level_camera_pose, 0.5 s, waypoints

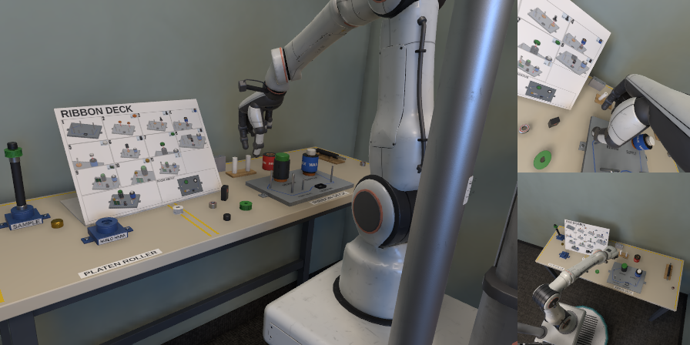R -9 303 1136, -1 100 5, -44 -5 90, 31, tips 21 30 176, 22 102 178, 9 62 106, -14 57 94, -30 56 85. Base. Camera 450, 2 32 95, 100 -5 0
R498576534499600505456495590031t500500500i500500500m500500500r500500500l500500500 B500500500

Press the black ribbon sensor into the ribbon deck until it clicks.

R484582523499600502413498550030i499500499
